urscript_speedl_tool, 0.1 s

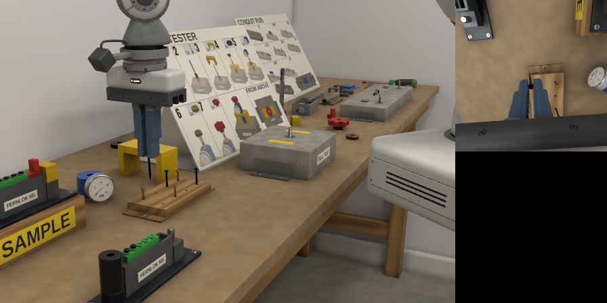R -118 237 831, 1 100 1, -89 0 47, 6. Camera 362, 0 28 96, 100 0 0

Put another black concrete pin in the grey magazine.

speedl(in_tool([0.197, -0.114, -0.009, 0.00, 0.00, 0.00]), a=5)
rq_move(255)
